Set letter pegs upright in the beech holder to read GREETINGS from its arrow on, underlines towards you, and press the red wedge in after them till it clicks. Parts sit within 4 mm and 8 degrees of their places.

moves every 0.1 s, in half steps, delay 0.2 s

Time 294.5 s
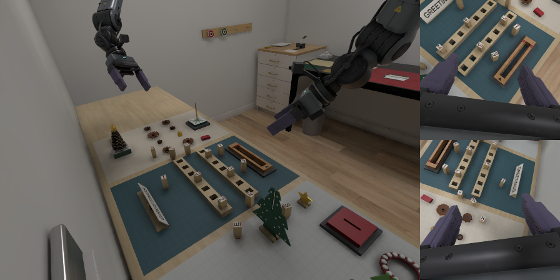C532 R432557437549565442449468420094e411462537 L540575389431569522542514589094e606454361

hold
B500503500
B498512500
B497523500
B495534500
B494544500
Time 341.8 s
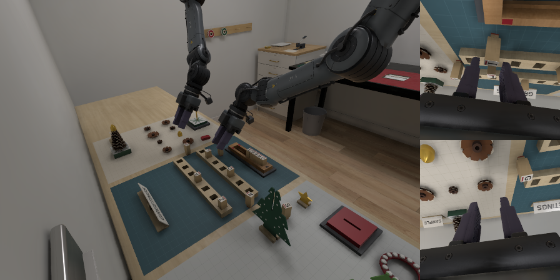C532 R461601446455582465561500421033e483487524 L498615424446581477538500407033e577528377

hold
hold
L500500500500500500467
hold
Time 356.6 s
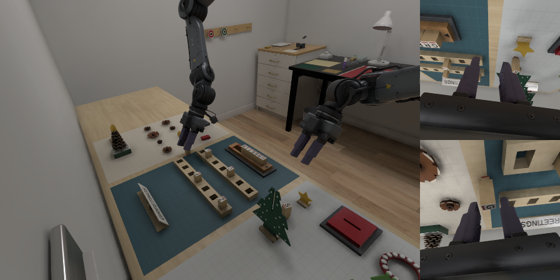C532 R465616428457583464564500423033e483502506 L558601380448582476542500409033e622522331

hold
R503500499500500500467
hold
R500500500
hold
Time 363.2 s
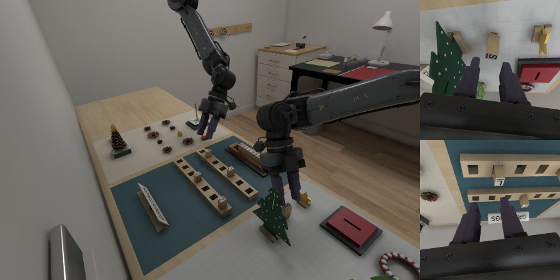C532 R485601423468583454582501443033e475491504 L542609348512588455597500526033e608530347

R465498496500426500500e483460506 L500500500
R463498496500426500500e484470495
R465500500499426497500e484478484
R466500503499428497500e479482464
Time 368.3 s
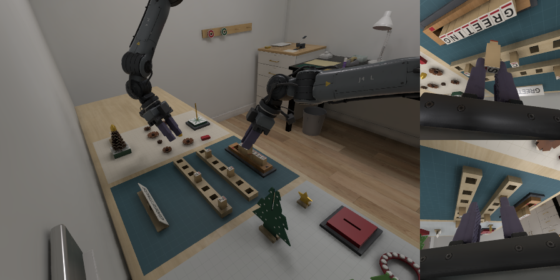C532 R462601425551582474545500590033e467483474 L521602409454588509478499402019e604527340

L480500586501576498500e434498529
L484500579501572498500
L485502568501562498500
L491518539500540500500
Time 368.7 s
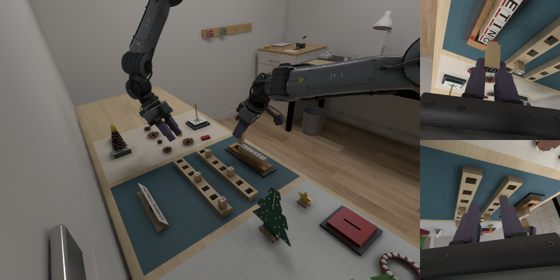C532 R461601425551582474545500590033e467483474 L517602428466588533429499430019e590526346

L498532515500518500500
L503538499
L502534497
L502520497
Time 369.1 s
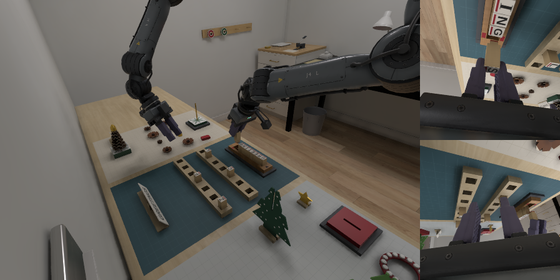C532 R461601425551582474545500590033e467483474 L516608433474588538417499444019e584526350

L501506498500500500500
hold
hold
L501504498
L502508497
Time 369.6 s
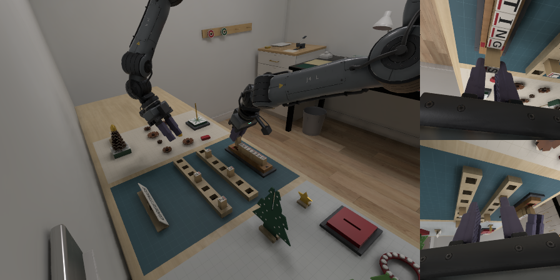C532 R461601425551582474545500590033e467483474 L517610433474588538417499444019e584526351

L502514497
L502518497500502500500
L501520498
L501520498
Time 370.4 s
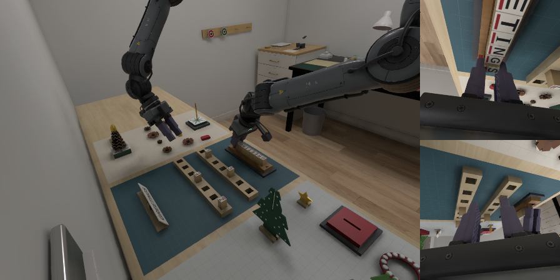C532 R461601425551582474545500589033e467483474 L517616432474588539416499445019e584527352

hold
hold
hold
hold
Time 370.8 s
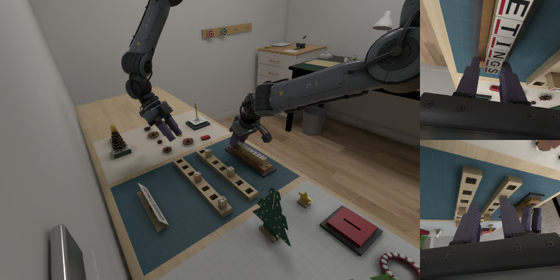C532 R461601425551582474545500589033e467483474 L517617432474588539416500445033e585527352

hold
R509506512501490503500 L501484498
R518514529501478505500e502506501 L503464495500498500500
R532524549501464505500e505514499 L518444481502488501500e529494455
R544534568503450506500e509518493 L539432462505478503500
R551538574502440504500e512522488 L562446439507466504500
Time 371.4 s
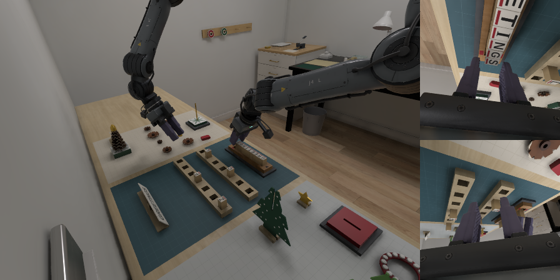C532 R465604431552584483530501595033e468484474 L519609430472588538419499442033e588526347

R552538577502438501500e514528488 L577470425508458507500
R549536578502440497500e518532485 L586488421507454509500
R547534574503442495500e519536483 L582496421507454509500
R536526554501456494500e517532487 L563500437505466508500
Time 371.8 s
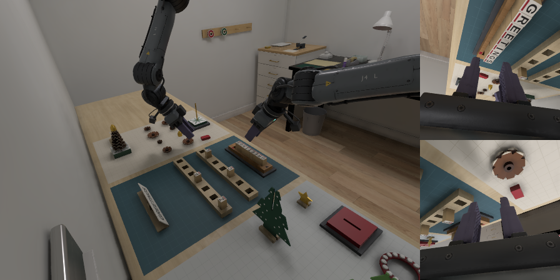C532 R476612448553584508485500599033e471490472 L535601415458585532439500421033e611523331

R521516536501472494500e515520490 L542500457503478506500
R508506518502486497500e510512492 L517500482502488504500
L506502494
L498500499
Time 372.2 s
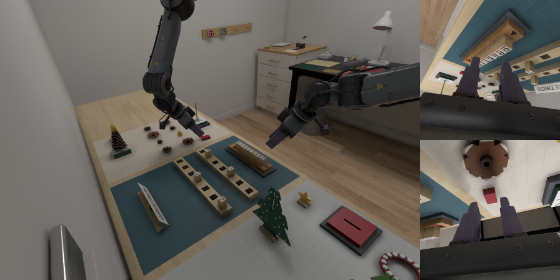C532 R482616457553582522461500592033e474495470 L545601405449582526455500411033e625519327

hold
R500500500
R502506501
R505512503
R511522504
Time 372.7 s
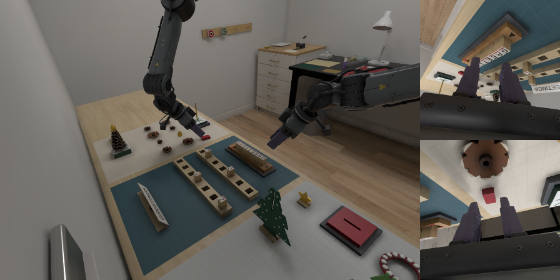C532 R482616457553582522461500592033e474496470 L544601405449582526455500411033e625519327

R513528505
R511524504
R507516504499500502500
R503508502
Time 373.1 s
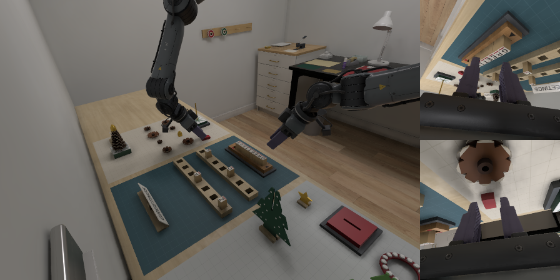C532 R484621458553582522461500592033e477500468 L545601405449582526455500411033e625519327

hold
hold
R498500499500500500467
hold
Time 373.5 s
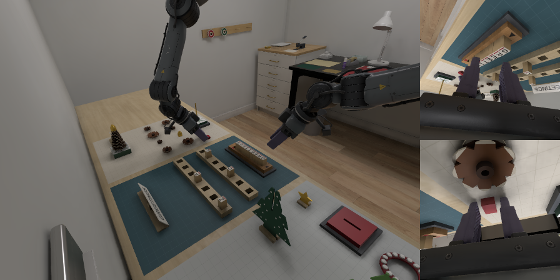C532 R485623458553582522461500592033e477500469 L544601405449582526455500411033e625519327

hold
hold
hold
hold
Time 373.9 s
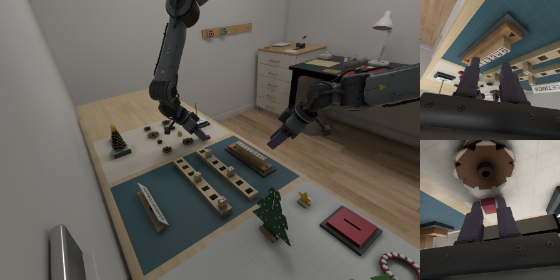C532 R485623458553582522461500592019e477500468 L544601405449582526455500411033e625519327

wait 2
R500486500
R503470499496498500500
R508454495483490497500
R517448487468480495500
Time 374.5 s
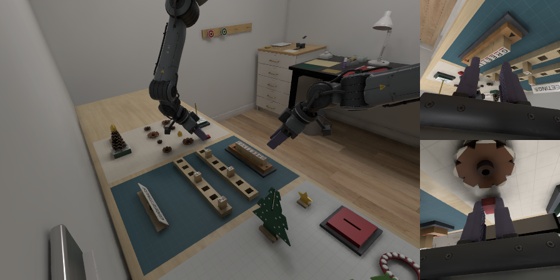C532 R485621458553582522461501592019e475497472 L545601405449582526455500411033e625519327

R528462477452470495500
R537482473440462495500
R541496471436460499500
R539500470433460502500
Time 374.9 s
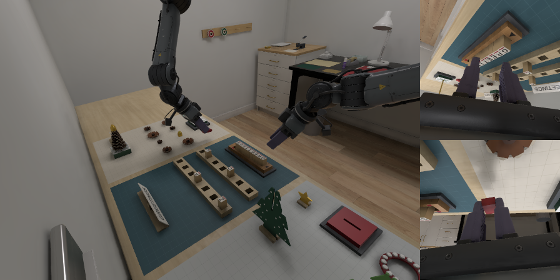C532 R489612455552585508445527579019e469488487 L544601405449582526455500411033e625519327

R538500471433458507500
R538500471434458510500e516506556
R538500471434460514500
R537498473434462517500
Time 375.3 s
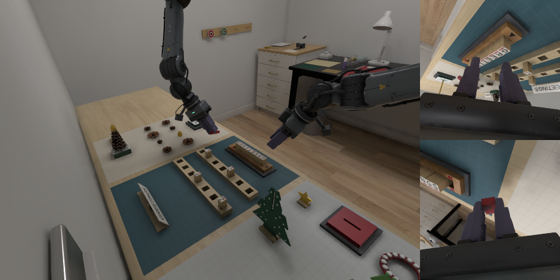C532 R498612448551584482424554537019e471487499 L544601405449582526455500411033e625519327

R537498473434462521500
R538498471435462524500
R539498474437466528500
R537496473438468531500e529528526
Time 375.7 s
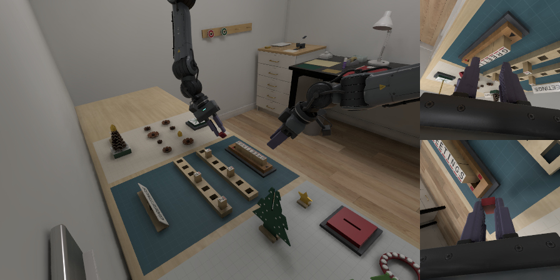C532 R506611442549575457413548485019e475489506 L544601405449582526455500411033e625519327

R533496475441472533500
R531500479450476529500
R525508482467484520500
R516514484482494510500
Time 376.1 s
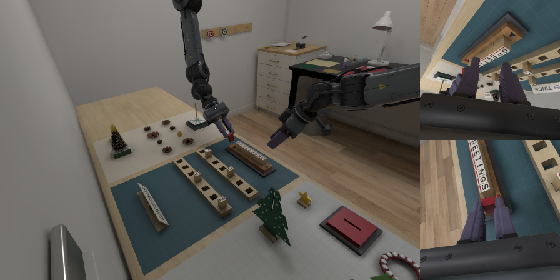C532 R514610436546562436414512450019e480495510 L544601405449582526455500411033e625518327

R508510491
hold
R499502502
hold
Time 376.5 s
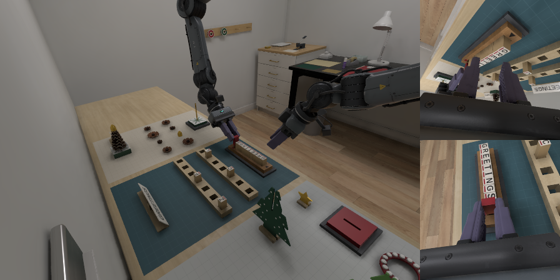C532 R517612433545557431416500445019e482499509 L545601405449582526455500411033e625519327

hold
R499504497500498500500
R499508497498498499500
R499514497
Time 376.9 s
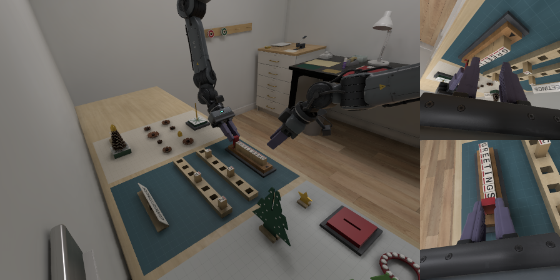C532 R517612433545557431416500445019e482499508 L544601405449582526455500411033e625519327

R500518500
R500514500
R497512501
R500510500
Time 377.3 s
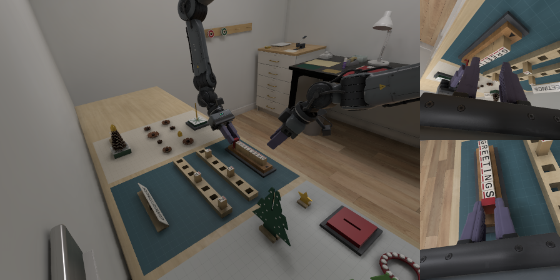C532 R517615433546556431417500444019e483502506 L545601405449582526455500411033e625519327

R500510500
R499512502
R500514500
hold
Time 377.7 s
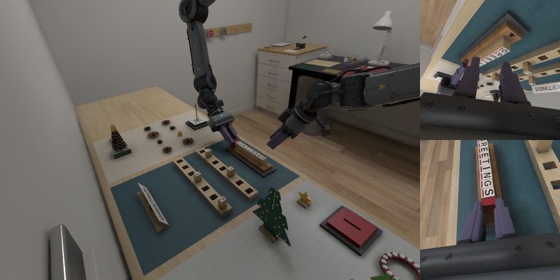C532 R517616433546555431417500444019e484503506 L544601405449582526455500411033e625518327

R500512500
R500510500
R500508500
R500502500
R500498500
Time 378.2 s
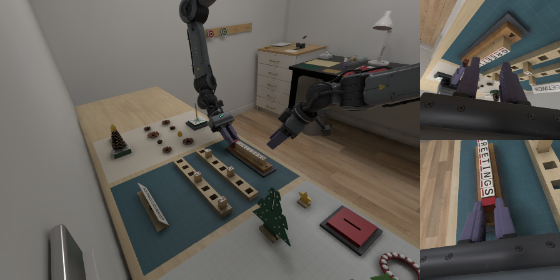C532 R517616433546555431417500444019e484503506 L544601405449582526455500411033e625519327

R499496502502500501500
R499494502
hold
hold
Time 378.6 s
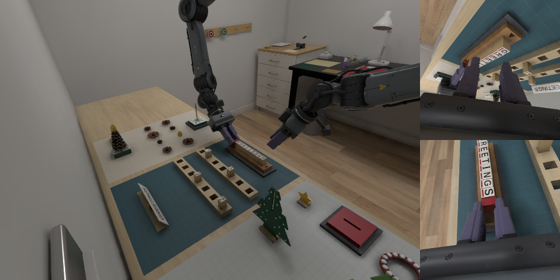C532 R517616432546557432417500444019e483502506 L545601405449582526455500411033e625519327

hold
R497500501
R497502501
R499504502
R499504502500500500521
R499504502500500500500
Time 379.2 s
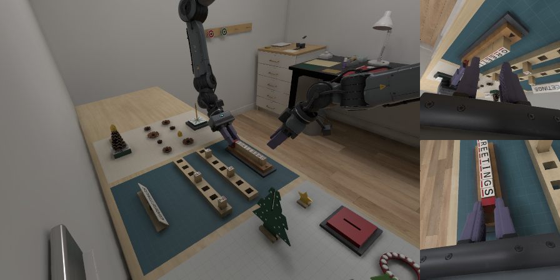C532 R517616432546557432417500444019e483502506 L544601405449582526455500411033e625518327

hold
hold
hold
hold
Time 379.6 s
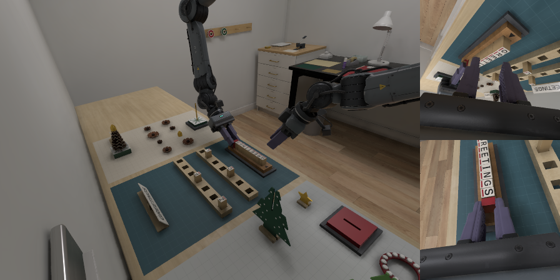C532 R517617433546557431417500444030e484503506 L544601405449582526455500411033e625518327

R500498500
R496490507
R488476516503500502500
R479448532509500505500
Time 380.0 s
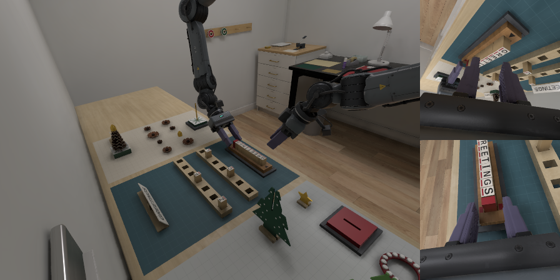C532 R516616433546557431417500444040e483502506 L545601405449582526455500411033e625519327

R473422538514500508500
R479414532517500510500
R490420517518500513500
R496440507514500511500
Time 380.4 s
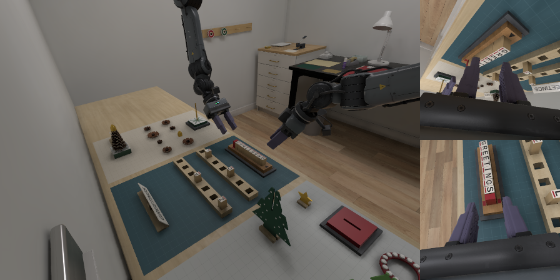C532 R511601440542566437417500445040e478485517 L544601405449582526455500411033e625518327

R499462502510498506500
R500482500
hold
hold
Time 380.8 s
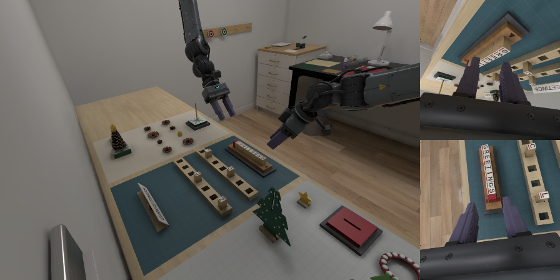C532 R511591441538573443417500444040e477477522 L544601405449582526455500411033e625518327

hold
hold
hold
hold
